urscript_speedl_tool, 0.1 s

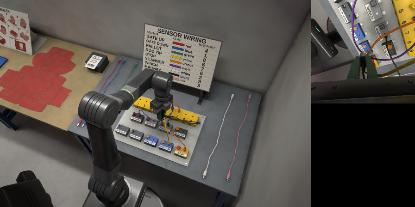R -43 1061 614, -9 97 -22, 70 22 68, 13. Base. Camera 2116, -5 84 54, 100 6 0

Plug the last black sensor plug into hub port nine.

speedl(in_tool([-0.024, 0.297, -0.031, -0.25, -1.25, 1.00]), a=5)
rq_move(255)
set_base([0.000, 0.000, 0.00])
